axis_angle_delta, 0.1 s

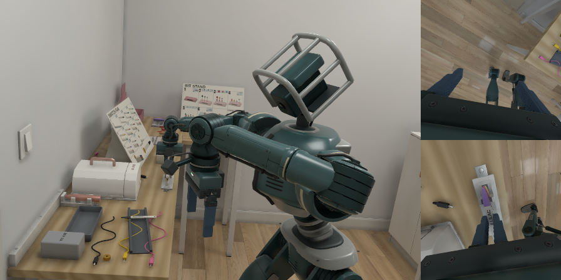R 264 -627 61, 0 0 -100, -96 29 0, 11. L 410 239 278, 0 0 -100, 0 -100 0, 110. Base. Camera 700 1053 712, -33 -90 -28, -94 32 9

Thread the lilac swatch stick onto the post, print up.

right position: 0.0 0.0 -0.4; gripper: 0.0
base: 0.0 0.0 0.0
